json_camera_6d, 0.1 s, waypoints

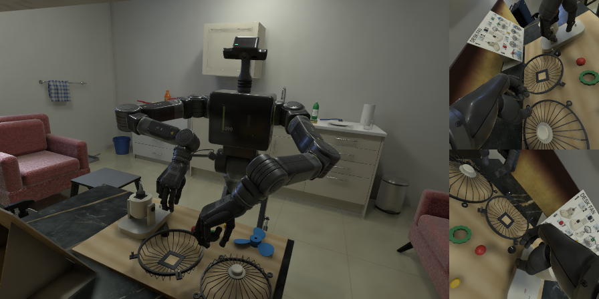R -172 183 778, -15 94 31, -28 26 -93, 32, tips 15 24 125, 24 70 125, 6 70 125, -10 40 66, -22 39 60. L -24 230 584, -7 96 28, 100 7 0, 22, tips 15 -28 124, 24 -65 126, 6 -65 125, -10 -40 66, -22 -39 59. Base. Camera 1267, 6 -96 -28
{"right": {"position": [-0.172, 0.183, 0.778], "rotation": [0.949, 0.226, -0.221, -0.277, 0.258, -0.926], "gripper": 0.032, "thumb": [0.015, 0.024, 0.125], "index": [0.024, 0.070, 0.125], "middle": [0.006, 0.070, 0.125], "ring": [-0.010, 0.040, 0.066], "little": [-0.022, 0.039, 0.060]}, "left": {"position": [-0.024, 0.230, 0.584], "rotation": [0.015, -0.280, 0.960, 0.998, 0.069, 0.005], "gripper": 0.022, "thumb": [0.015, -0.028, 0.124], "index": [0.024, -0.065, 0.126], "middle": [0.006, -0.065, 0.125], "ring": [-0.010, -0.040, 0.066], "little": [-0.022, -0.039, 0.059]}, "base": [0.000, 0.000, 0.000]}

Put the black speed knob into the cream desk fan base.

{"right": {"position": [-0.177, 0.185, 0.771], "rotation": [0.875, 0.298, -0.381, -0.450, 0.213, -0.867], "gripper": 0.032, "thumb": [0.015, 0.023, 0.125], "index": [0.024, 0.070, 0.125], "middle": [0.006, 0.071, 0.125], "ring": [-0.010, 0.040, 0.066], "little": [-0.021, 0.039, 0.060]}, "left": {"position": [-0.024, 0.239, 0.585], "rotation": [0.011, -0.276, 0.961, 0.998, 0.068, 0.008], "gripper": 0.022, "thumb": [0.015, -0.029, 0.124], "index": [0.023, -0.066, 0.125], "middle": [0.006, -0.065, 0.125], "ring": [-0.010, -0.040, 0.065], "little": [-0.021, -0.039, 0.060]}, "base": [0.000, -0.001, 0.001]}
